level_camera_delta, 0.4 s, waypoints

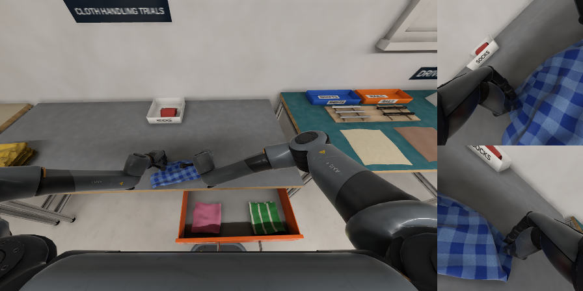R -71 668 399, 0 100 1, 4 -1 100, 0, tips 16 35 124, 24 51 125, 6 52 125, -13 48 121. L -291 668 396, 0 100 3, -3 3 -100, 6, tips 17 -32 124, 24 -54 125, 6 -55 124, -13 -51 121. Base. Head 0 52. Camera 1485, 0 79 62, 100 0 0

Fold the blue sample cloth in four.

R500504500499500500500t502519493i499488495m500495497r501499500 L499503502499501500494t500492499i499506499m500507500r500503500 B500500500 E500500
